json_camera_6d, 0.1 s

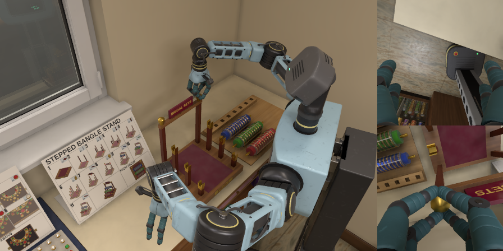R 44 -133 1432, 0 75 67, -85 36 -40, 0, tips 19 -8 131, 19 3 130, -19 9 132, -19 -2 129. L -74 300 1044, 0 75 66, 43 -60 67, 112, tips 19 66 131, 19 -66 131, -19 -66 131, -19 66 131. Base. Camera 1174, 0 -75 -66
{"right": {"position": [0.044, -0.133, 1.432], "rotation": [0.534, 0.564, -0.630, -0.845, 0.356, -0.398], "gripper": 0.000, "thumb": [0.019, -0.008, 0.131], "index": [0.019, 0.003, 0.130], "middle": [-0.019, 0.009, 0.132], "ring": [-0.019, -0.002, 0.129]}, "left": {"position": [-0.074, 0.300, 1.044], "rotation": [-0.903, -0.284, 0.324, 0.431, -0.601, 0.673], "gripper": 0.112, "thumb": [0.019, 0.066, 0.131], "index": [0.019, -0.066, 0.131], "middle": [-0.019, -0.066, 0.131], "ring": [-0.019, 0.066, 0.131]}, "base": [0.000, 0.000, 0.000]}

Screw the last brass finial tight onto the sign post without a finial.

{"right": {"position": [0.044, -0.134, 1.431], "rotation": [0.524, 0.568, -0.635, -0.851, 0.351, -0.389], "gripper": 0.000, "thumb": [0.019, -0.003, 0.128], "index": [0.019, 0.000, 0.127], "middle": [-0.019, -0.001, 0.127], "ring": [-0.019, 0.000, 0.127]}, "left": {"position": [-0.074, 0.301, 1.044], "rotation": [-0.903, -0.285, 0.323, 0.431, -0.601, 0.673], "gripper": 0.112, "thumb": [0.019, 0.066, 0.131], "index": [0.019, -0.066, 0.131], "middle": [-0.019, -0.066, 0.131], "ring": [-0.019, 0.066, 0.131]}, "base": [0.000, 0.000, 0.000]}
